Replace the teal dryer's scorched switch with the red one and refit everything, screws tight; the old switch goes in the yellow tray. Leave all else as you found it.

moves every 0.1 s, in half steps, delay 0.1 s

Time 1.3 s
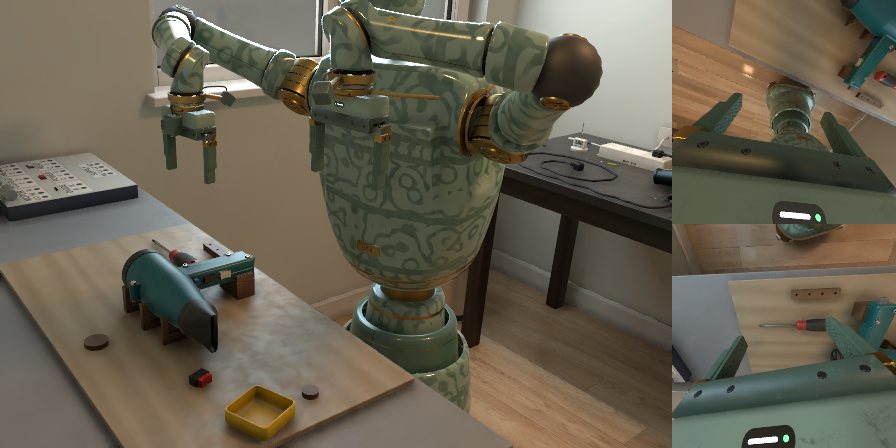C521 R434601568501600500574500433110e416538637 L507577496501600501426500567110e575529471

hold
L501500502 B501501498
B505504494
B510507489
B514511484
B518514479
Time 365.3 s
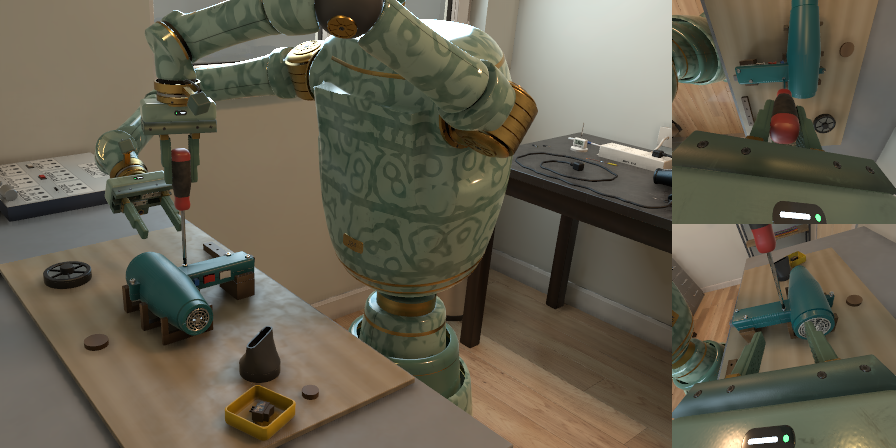C521 R429614528555543428421500439056e421570633 L441586513500600500405500470028e504511482

L502508499499610498500
L501508497502614499500
L501508497500614500500
L502508499500614500500
L501508497500614500500
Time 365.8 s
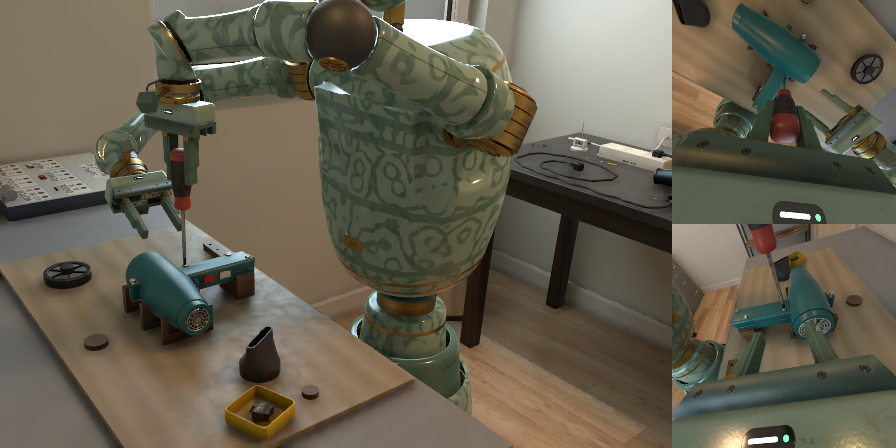C521 R429614528555543428421500439056e421570633 L442586513500600500423500564028e502520475

L499508498500614500500
L499508498500614500500
L499508498500616500500
L499508498500614500500
L499508498500614500500
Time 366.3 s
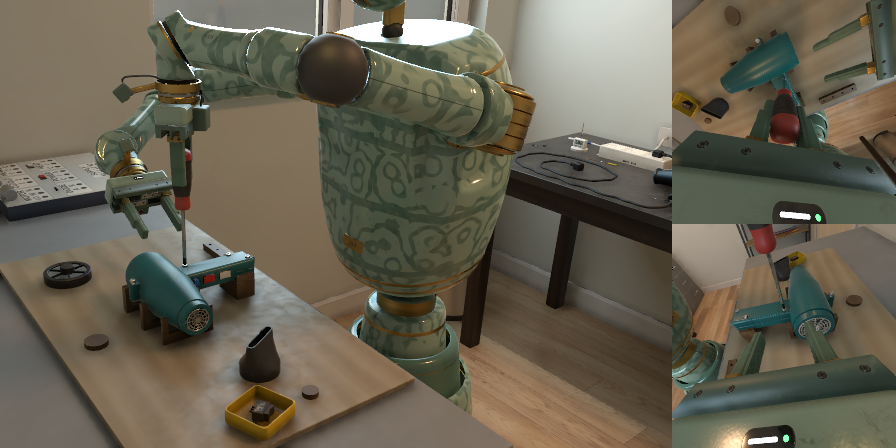C521 R429614528555543428421500439056e421570633 L442586513501600499517501599028e500531470

L499508498502614499500
L499508498502614499500
L499508498502614499500
L500508500502614499500
L498508501502614499500e492556502
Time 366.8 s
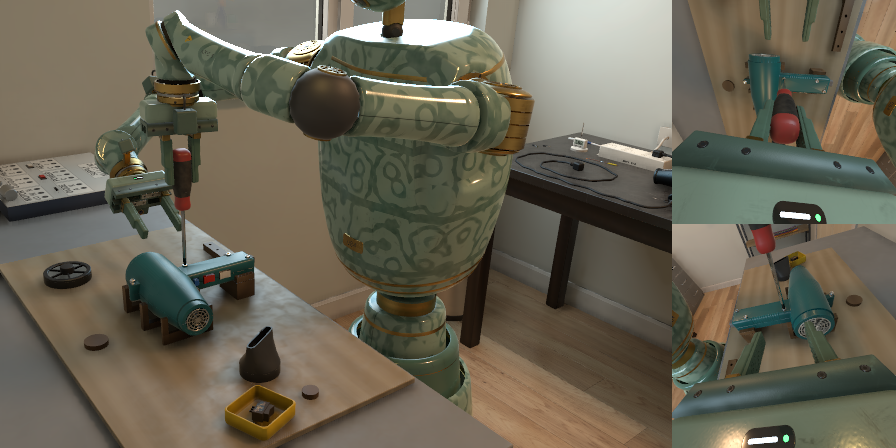C521 R429614528555543428421500439056e421570633 L442586512501600499593500536028e498542469

L498508501502616499500e493558504
L500508500502616499500e494550506
L500508500502612499500e497536504
L500508500502594499500e497524504
L500508500501570497500e500508500
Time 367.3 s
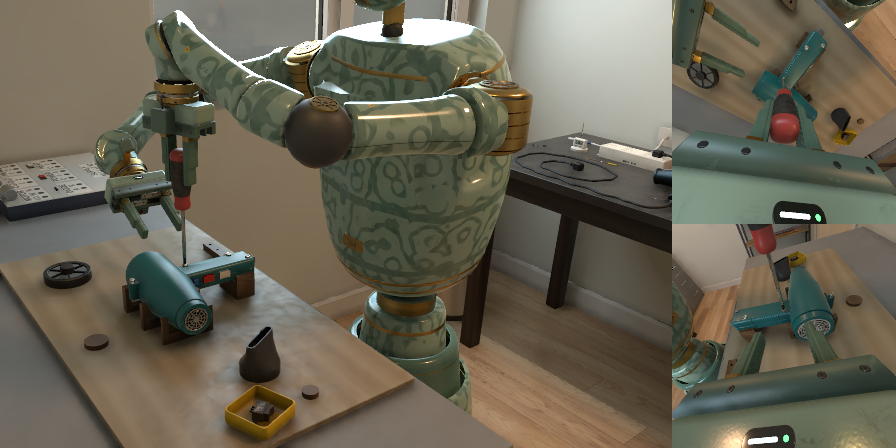C521 R429614528555543428421500439056e421570633 L441586512500600499581500441028e496552470

L500508500501542497500
hold
L502508499500510500500
hold
hold
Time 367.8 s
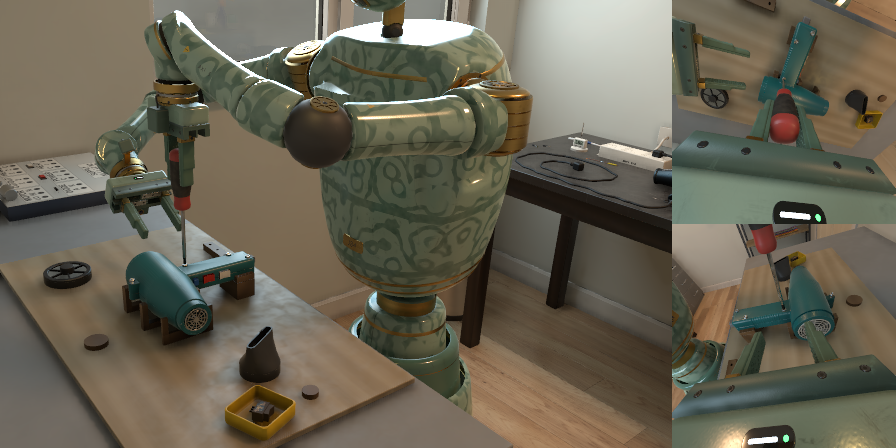C521 R429614528555543428421500439056e421570633 L441586512499600500566500425028e496552471

hold
L502506499500498500500
L502502499500492500500
L502494499
L500486500501498497500
hold
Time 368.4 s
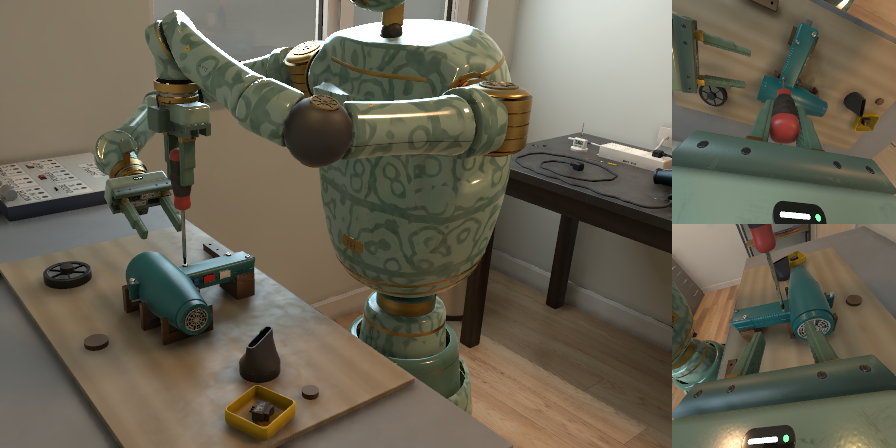C521 R428614528555543428421500439056e421570633 L441585512500600500569500427028e496551470

hold
L502498499
hold
hold
hold
L503486501501452502500
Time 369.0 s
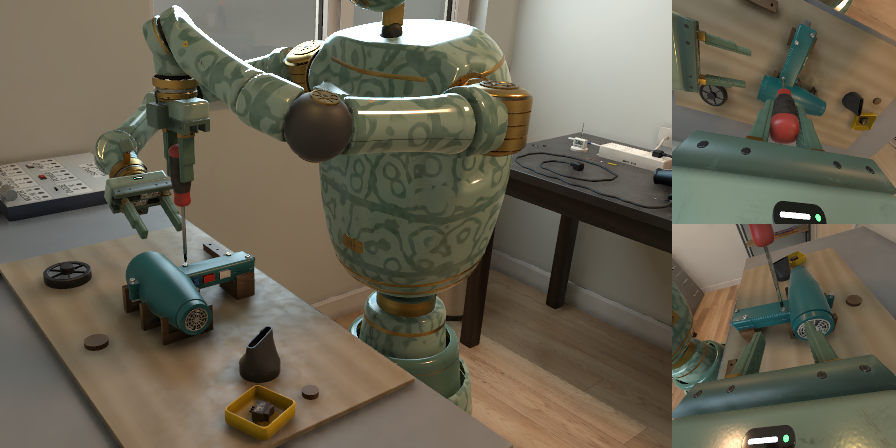C521 R428614528555543428421500439056e421570633 L441584512501600500569500427028e496550471

L503474501501406502500
L502468499501388502500
L498472497500388500500e511442503
L491480489500388500500e507452508
L484488484501388502500
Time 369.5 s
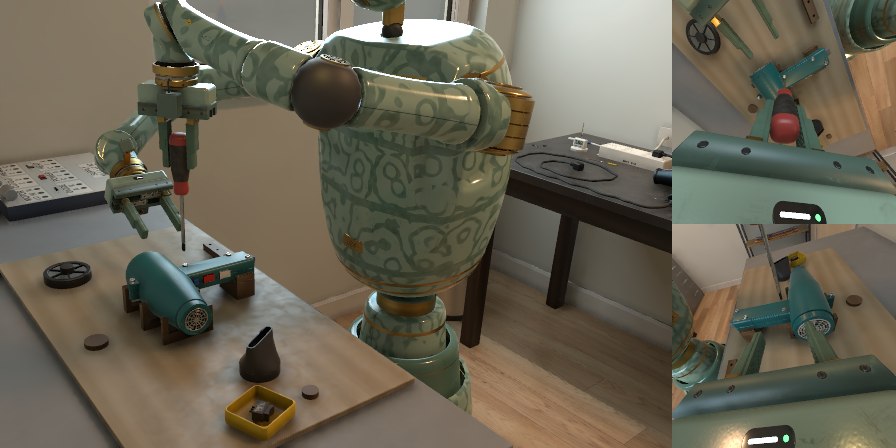C521 R429614528555543428421500439056e421570633 L441579512500600500600500495028e499537470

L478492478501390502500
L475492473501390502500
L472494470500390500500
L469494469500388500500
L469492469499388503500
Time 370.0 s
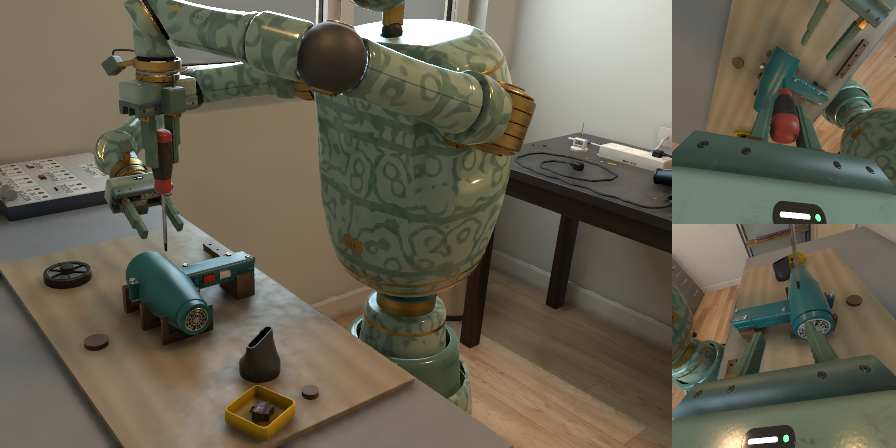C521 R429614528555543428421500439056e421570633 L435577505501600500554500584028e500527474

L471492468499388503500e489504518
L472494470501388502500e485524513
L474498474501388502500e483526514
L479498480501388502500e486524515
L485500486500388500500e490520515
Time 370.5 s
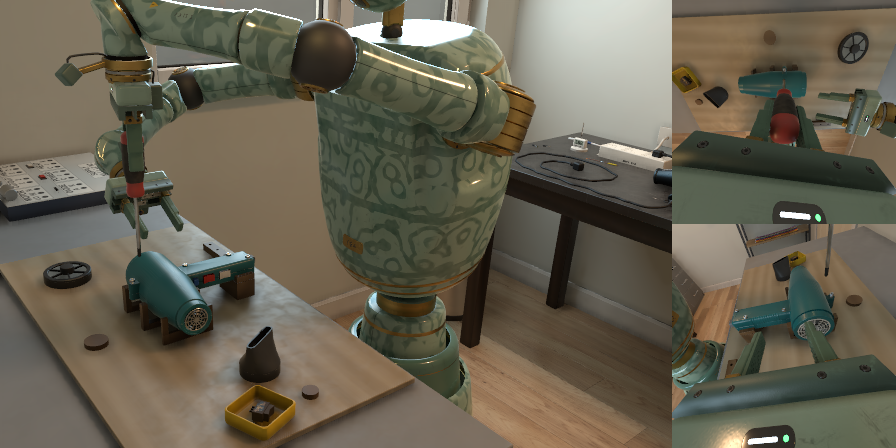C521 R428614528555543428421500439056e421571633 L426576497500600500453500588028e496529479

L493510492500390500500e491516508
L496522497498390501500e499514498
L499528498501388502500e501504490
L501524497501394502500e502494495
L502514499501424502500
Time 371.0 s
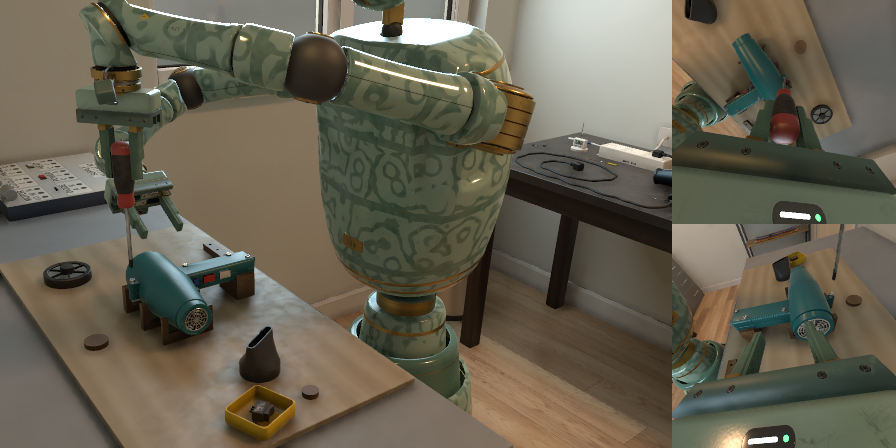C521 R428614528555543428421500439056e421570633 L424580495500600500400500503028e495532480

L501502502501460502500
L501500502500484500500
hold
hold
hold
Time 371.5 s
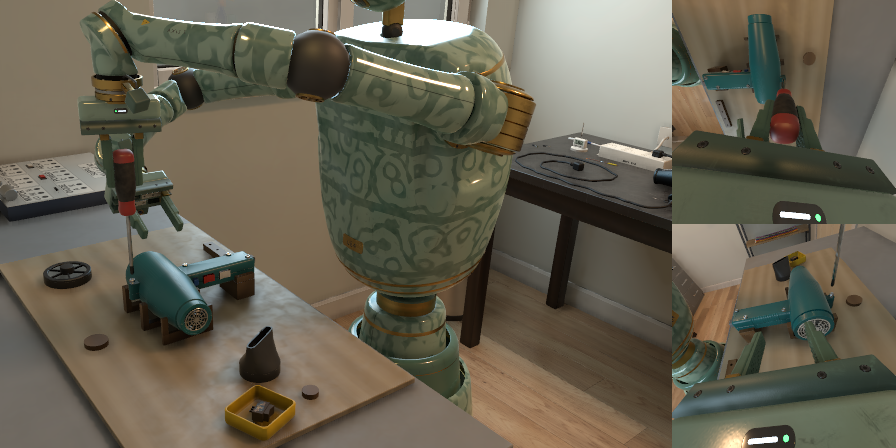C521 R428614528555543428421500439056e421570633 L424582495500600500406500465028e495531480

hold
L498504505
L496512509
L498516508
L499516503
hold
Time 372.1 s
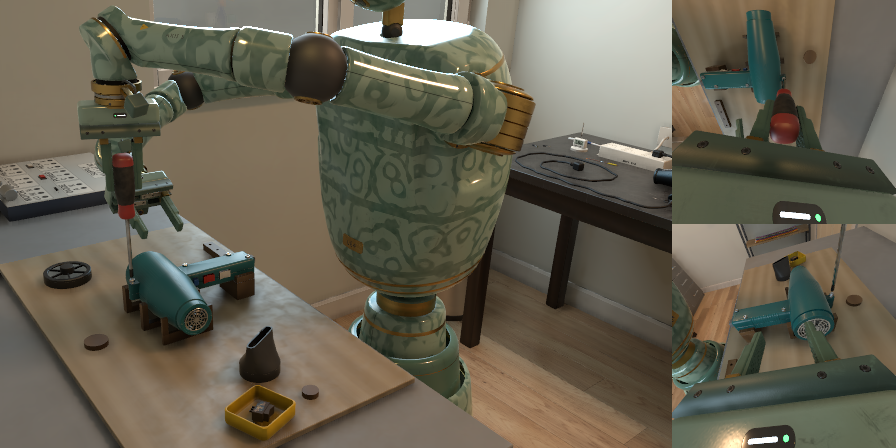C521 R428614528555543428421500439056e421570633 L423585496500600500406500466028e494533481

L502502499
hold
hold
L501502502498548501500
L503504501497598499500
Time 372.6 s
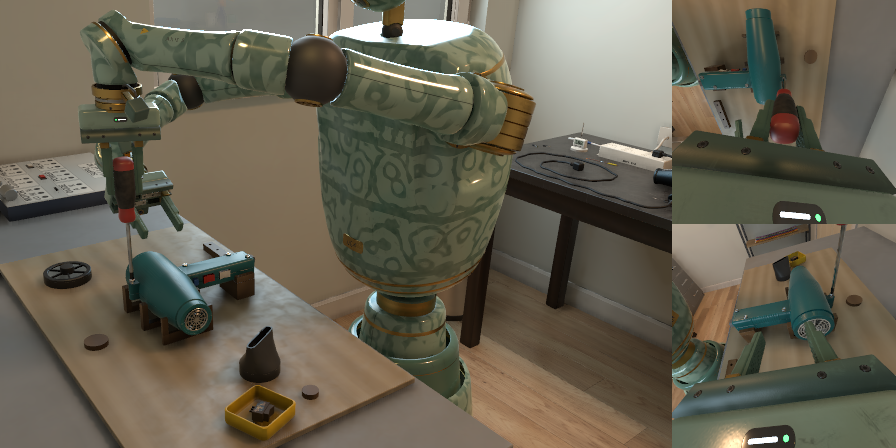C521 R429614528555543428421500439056e421570633 L423586496500600500406500466028e494533481

L502504499499618498500
L502504499499620498500
L500504500500620500500
L500504500500620500500
L500504500500620500500
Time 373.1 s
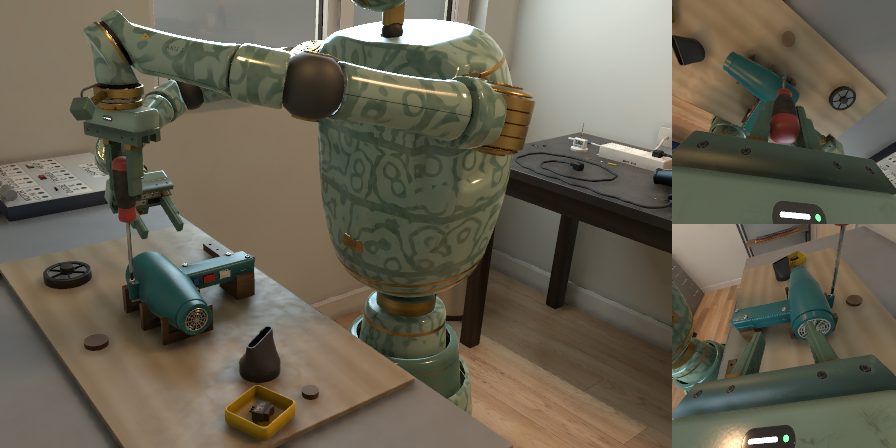C521 R429614528555543428421500439056e421570633 L424585497500600500421500562028e493539479

L500504500500620500500
L499504498500620500500
L500504500500620500500
L500504500500620500500
L498502501502620499500
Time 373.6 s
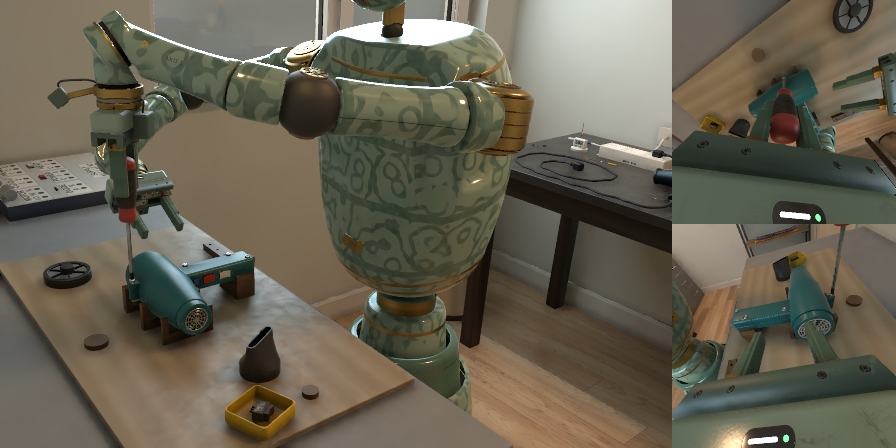C521 R429614528555543428421500439056e421570633 L424585496501600499521501598028e492545479

L497502499502620499500
L498504501502616499500
L500504500503584501500
L501502502503546501500
L499492503503520501500
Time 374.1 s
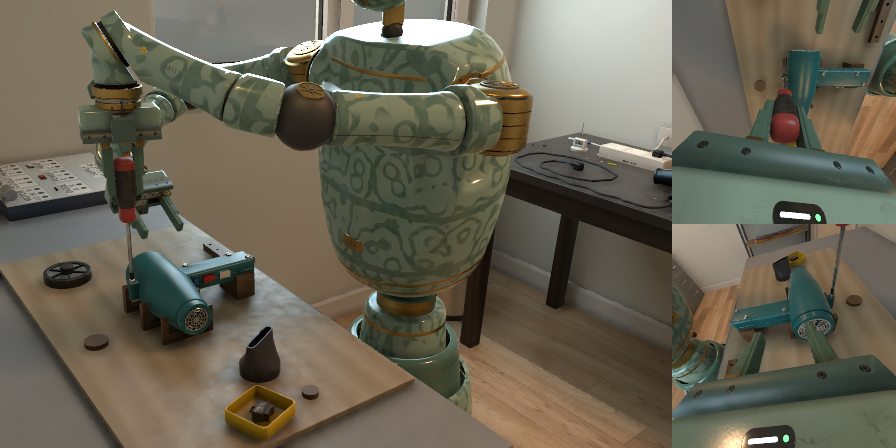C521 R429614528555543428421500439056e421570633 L423585496501600499594500535028e491549481

L499484503
L502484503
L503492501
hold
hold
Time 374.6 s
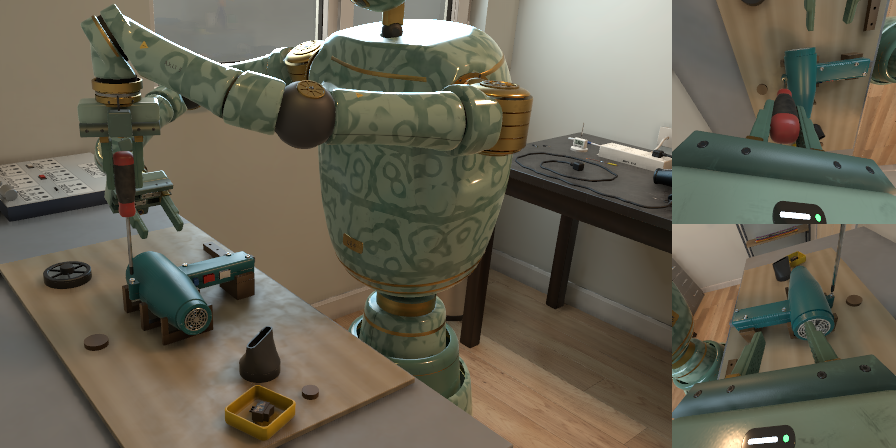C521 R429614528555543428421500439056e421570633 L423583496500600500596500526028e491548481

hold
L503498501500456500500
L502500499500414500500
L502500499498398501500
L501498502501396502500
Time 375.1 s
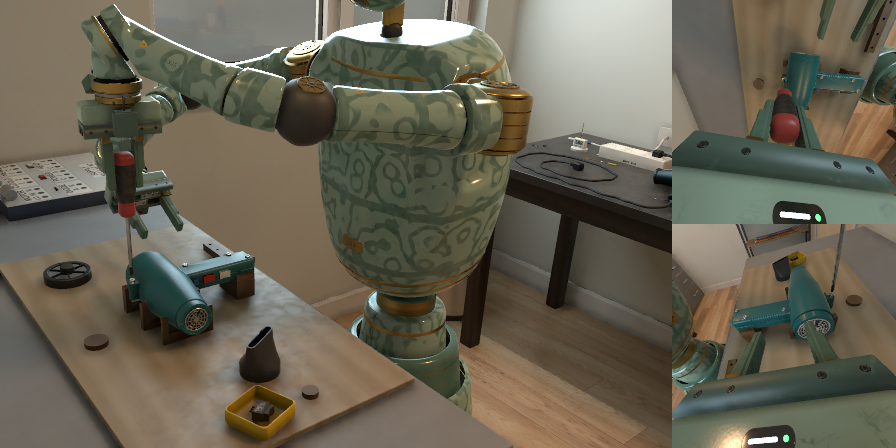C521 R428614528555543428421500439056e421570633 L423583496500600500583500555028e492547481

L501498502501396502500
L503498501501394502500
L501500502500394500500
L501500502500396500500
L501498502501396502500
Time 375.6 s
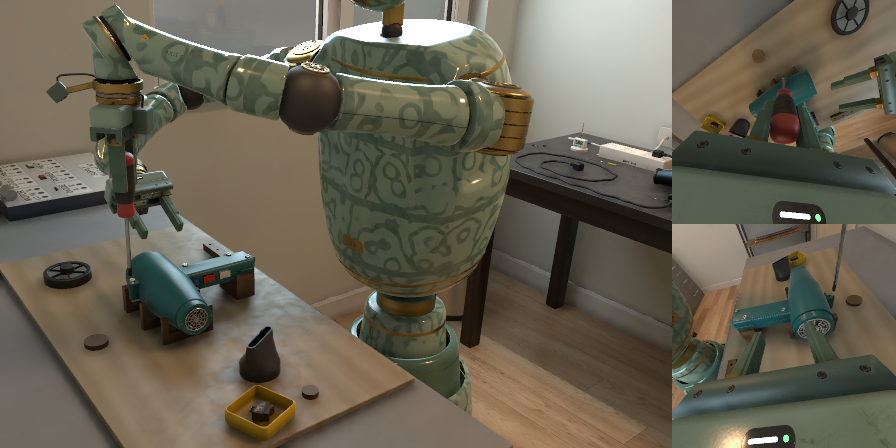C521 R429614528555543428421500439056e421570633 L423584496500600500500500600028e493542480

L501498502501394502500
L500498500501394502500
L500500500501396502500
L500498500501398502500
L500498500501396502500
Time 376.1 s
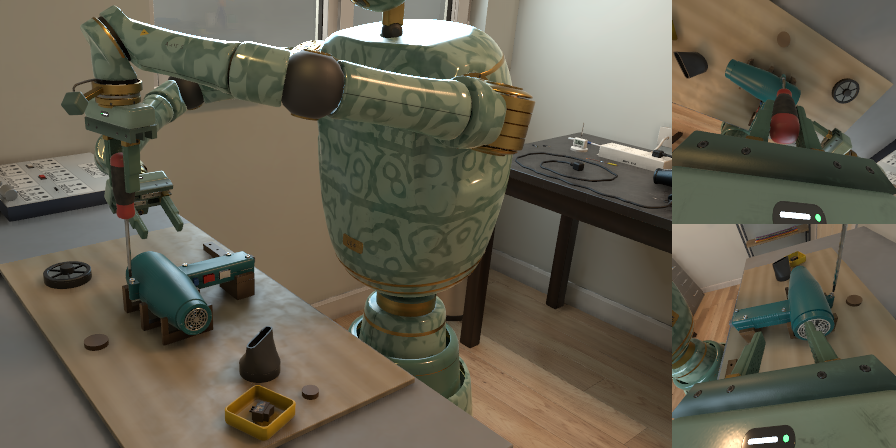C521 R428614528555543428421500439056e421570633 L423584496500600500417500555028e494537480

L500498500500394500500
L501502502500402500500
L501506502501432502500
L502512499501464502500e503492496
L502508499500486500500
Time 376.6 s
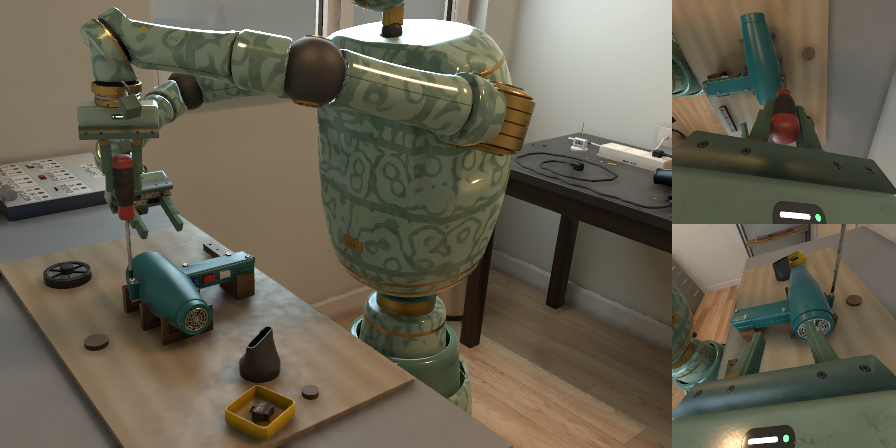C521 R428614528555543428421500439056e421570633 L423585496500600500404500472028e494534481

hold
hold
hold
L500504500500550500500
L501504502500600500500
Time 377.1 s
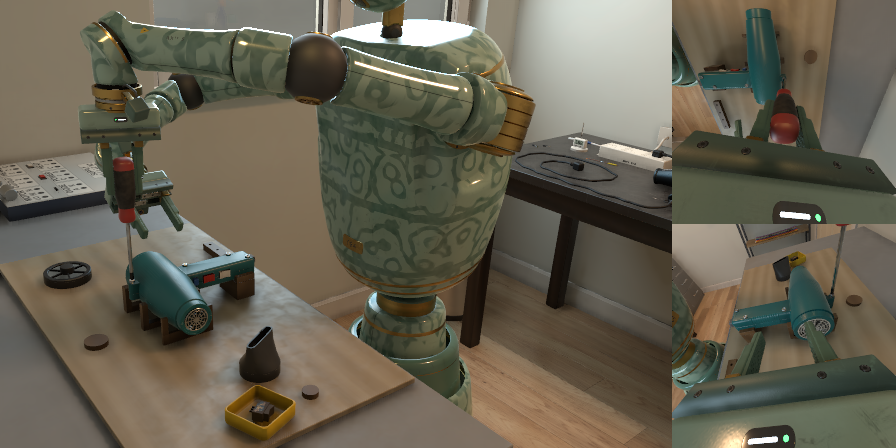C521 R429614528555543428421500439056e421570633 L423586496500600500406500465028e494533481

L502504499500620500500
L502504499500622500500
L502504499500622500500
L500504500500624500500
L500504500500622500500
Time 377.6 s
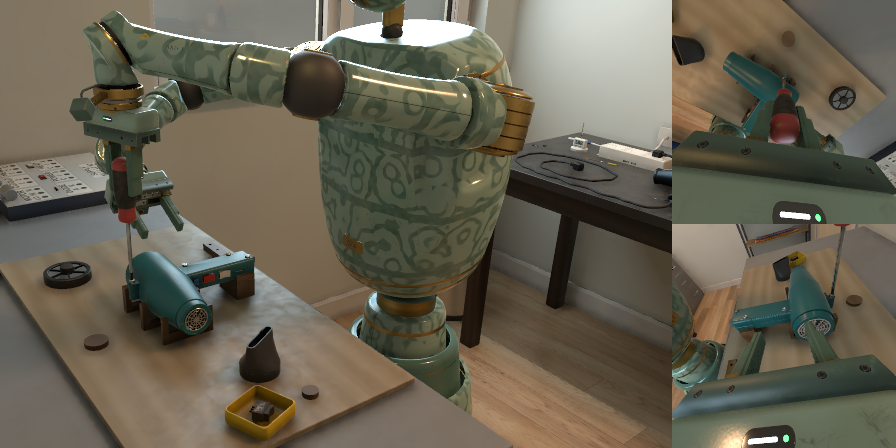C521 R429614528555543428421500439056e421570633 L424586496500600500422500562028e494538479

L500504500500622500500
L500502500500620500500
L500502500500620500500
L500502500500622500500
L499502498500624500500
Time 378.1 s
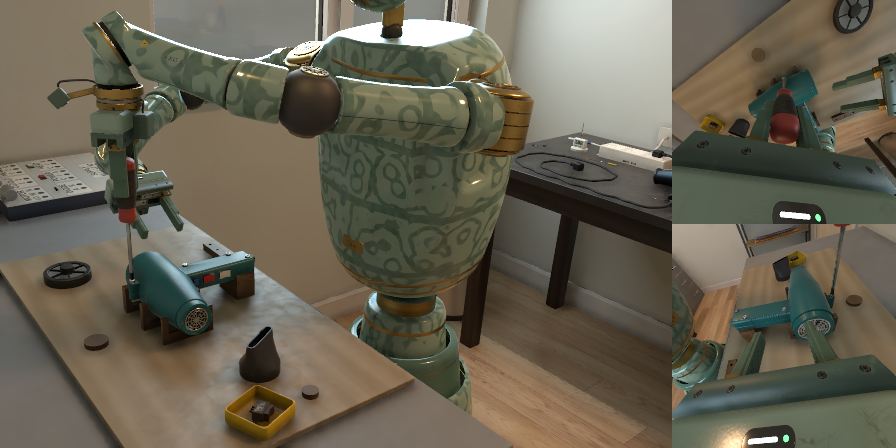C521 R429614528555543428421500439056e421570633 L424585496501600499521501598028e492544479

L499502498502624499500
L497502499502622499500
L498502501503620501500
L498502501503622501500
L499502503502622499500e502510503
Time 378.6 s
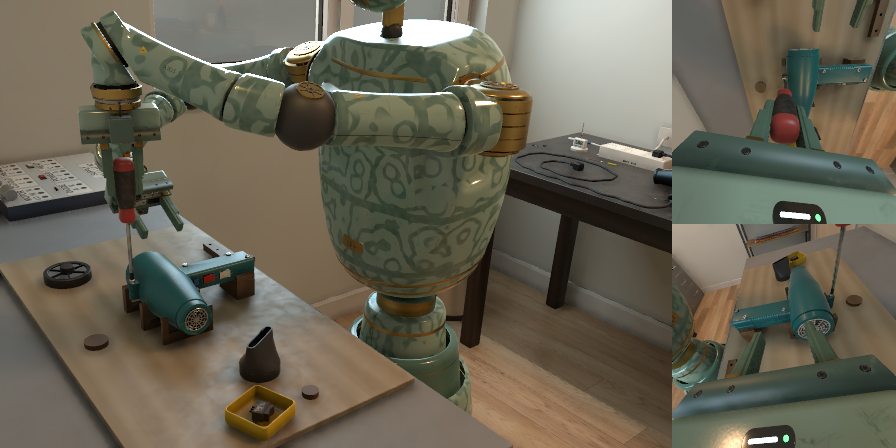C521 R429614528555543428421500439056e421570633 L423585496501600499597500524028e491550481

L499502503502622499500e502498499
L501502502502622499500
L500502500502620499500e499504498
L498502501502620499500e500500500
L501502502502620499500e498504501
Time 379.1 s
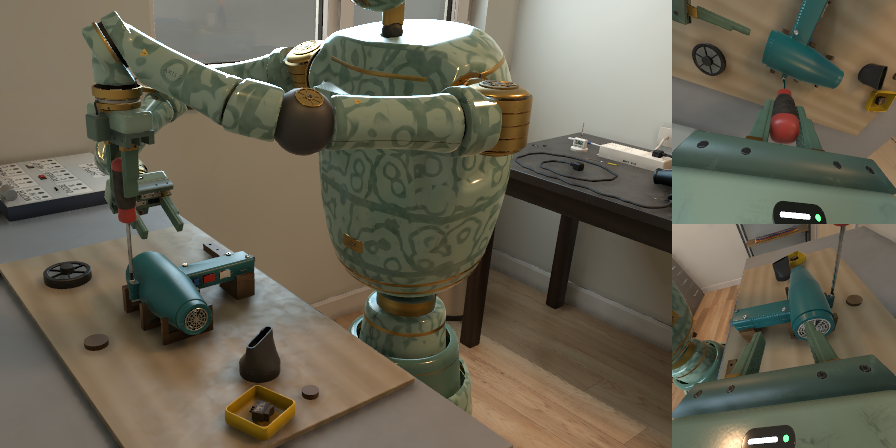C521 R429614528555543428421500439056e421570633 L423585496500600499563499422028e491551482

L501502502501622497500e499502503
L501502502501620497500e500498500
L501502502501620497500
L501502502501620497500e499510507
L501502502499620498500
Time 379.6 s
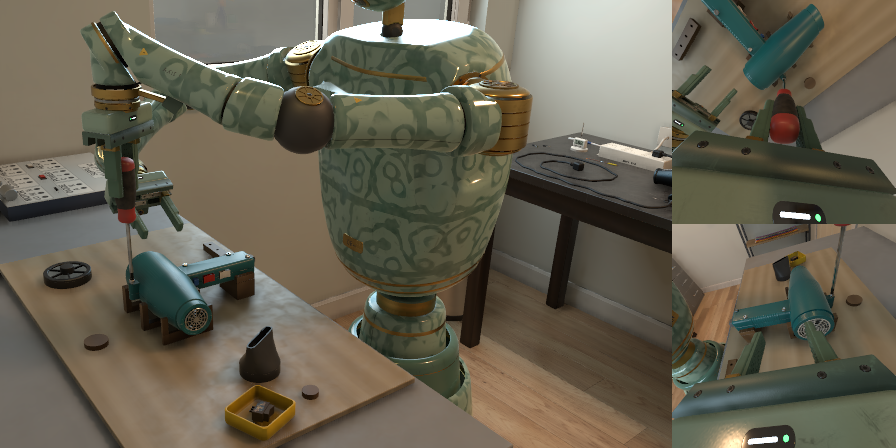C521 R429614528555543428421500439056e421570633 L423585496500600500457499410028e491551482

L501502502499614498500e495526516
L501502502500582500500e491536526
L502502499500546500500
L502492499500520500500
L502484499
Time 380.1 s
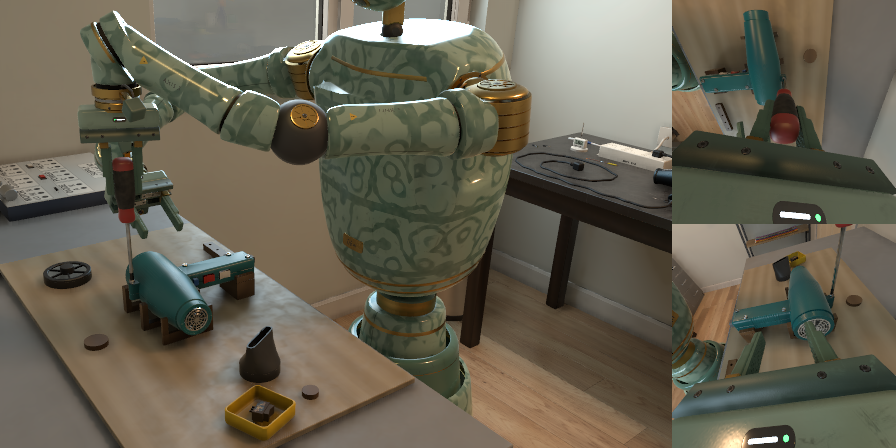C521 R428614528555543428421500439056e421570633 L423585497500600499404500472028e489556487

L500484500
hold
hold
hold
hold
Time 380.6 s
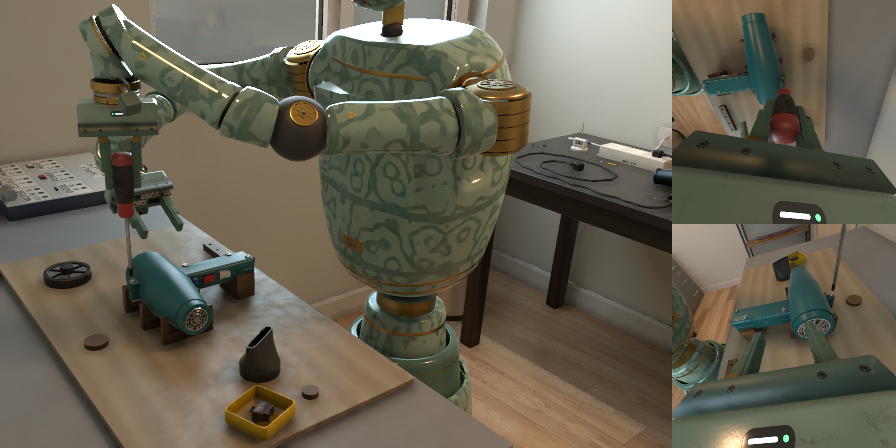C521 R428614528555543428421500439056e421570633 L423583497500600499403500474028e489555488

L503498501501452502500e502486483
L503498501501406502500e508472470
L503498498501388502500e508462470
L503498496501388502500
L501498497501388502500
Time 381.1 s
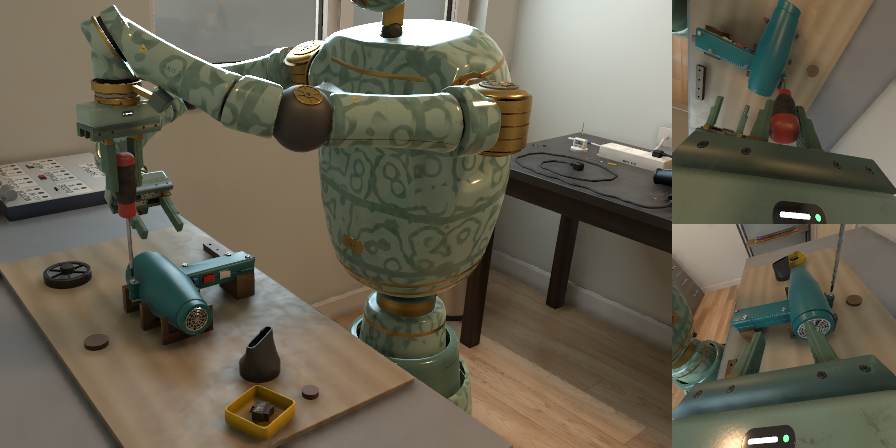C521 R428614528555543428421500439056e421570633 L423583496500600499439500420028e490550483

L502498499501388502500
L502498499501390502500
L503498498501388502500
L504498500500388500500
L503498501500390500500
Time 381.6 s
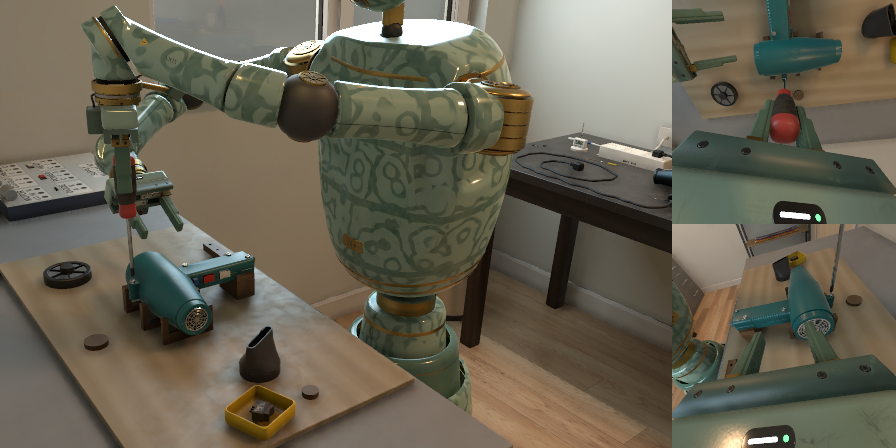C521 R428614528555543428421500439056e421570633 L423584496500600500539500408028e492545480

L503500501500390500500
L503498501501388502500
L503498501501388502500
L503498501500390500500
L503500501500388500500
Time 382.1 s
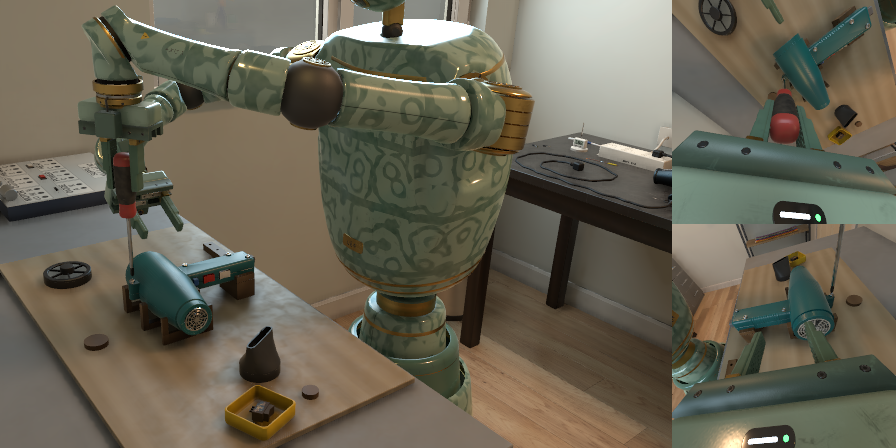C521 R429614528555543428421500439056e421570633 L424584496500600500599500487028e493541479

L503498501501388502500
L503498501501388502500
L503498501501390502500
L501498502500388500500
L501498502500388500500
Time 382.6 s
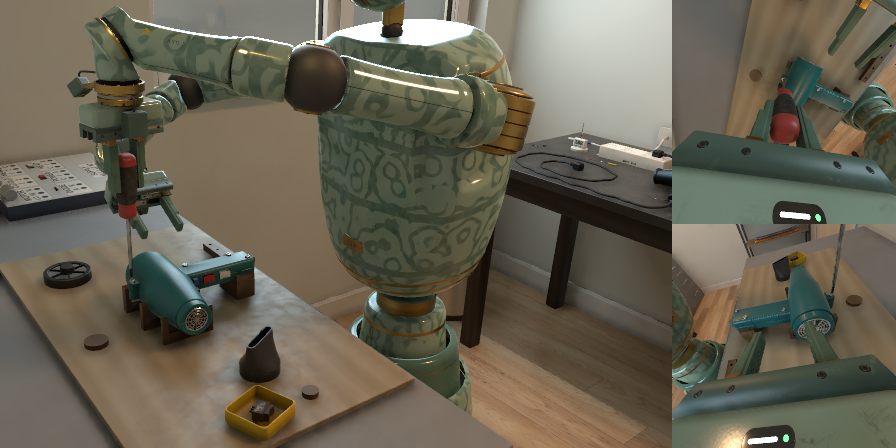C521 R428614528555543428421500439056e421570633 L424584496500600499560501580028e494536479

L501498502501390502500
L501498502501388502500e500500500
L501498502501388502500
L501500502501390502500e497504499
L501498502501388502500
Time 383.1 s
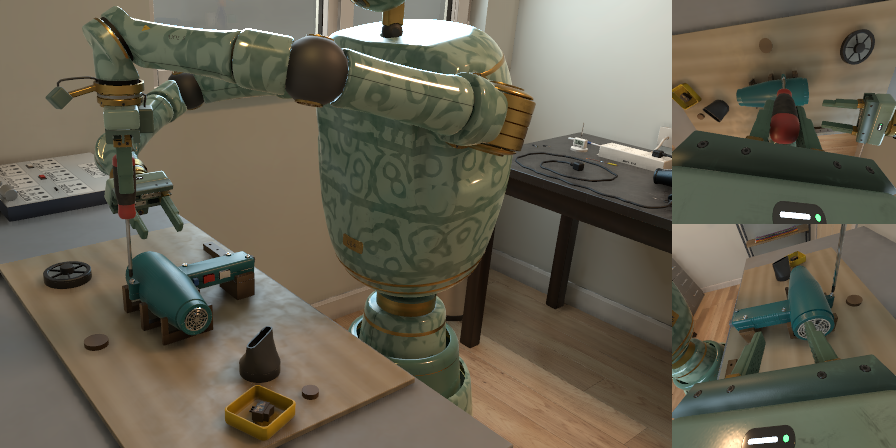C521 R428614528555543428421500439056e421570633 L424584496500600499461501592028e494533480

L500498500503388501500e498502501
L500500500501388502500e496506500
L500500500500390500500
L500498500501388502500
L501500502501394502500
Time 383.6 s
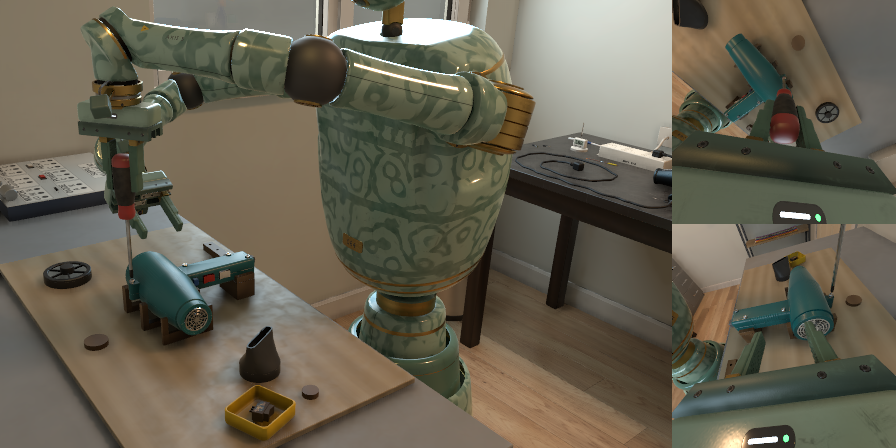C521 R428614528555543428421500439056e421570633 L423584497500600500401500512028e494533481

L500506500501426502500
L500512500500462500500
L502508499500484500500
hold
hold
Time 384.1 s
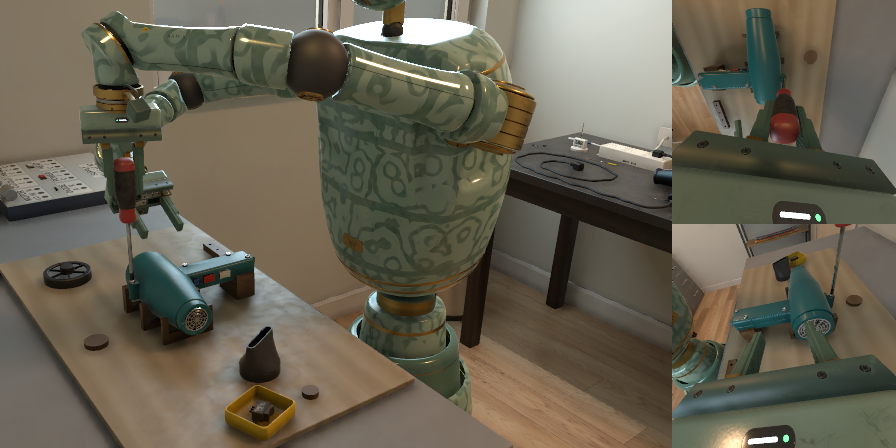C521 R429614528555543428421500439056e421570633 L423586496500600500406500465028e495531481

hold
L501502502500552500500
L501504502499602498500
L503504501499618498500
L503504501499622498500
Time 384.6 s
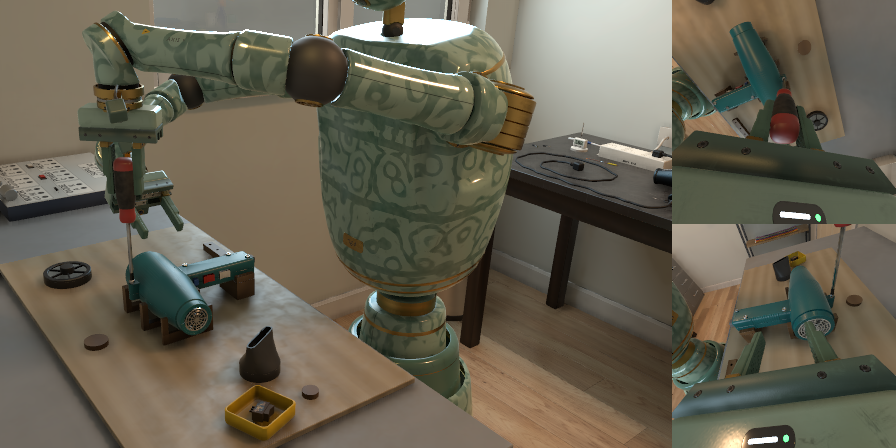C521 R429614528555543428421500439056e421570633 L424586497500600499401500511028e494533481

L502504499502622499500
L502504499502622499500e496518493
L500504500502622499500
L500502500500622500500
L500502500500624500500
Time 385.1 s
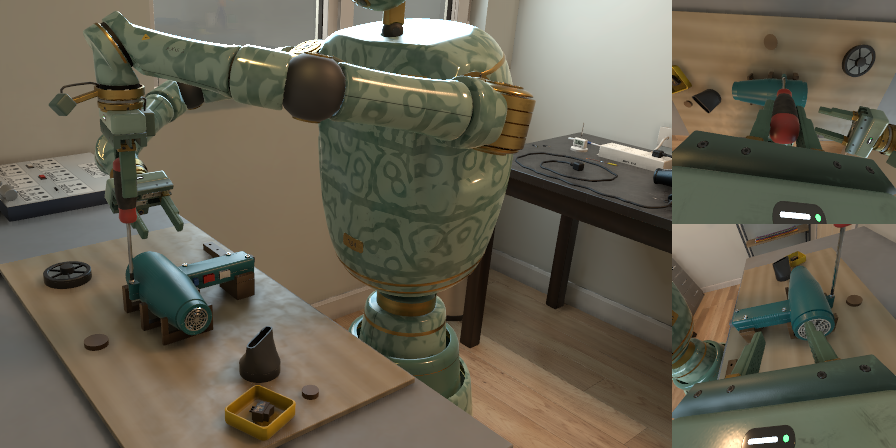C521 R429614528555543428421500439056e421570633 L424586496500600499466501594028e494538479

L500502500502622499500
L500502500502620499500
L500502500502620499500
L501502502502624499500
L499502503502624499500
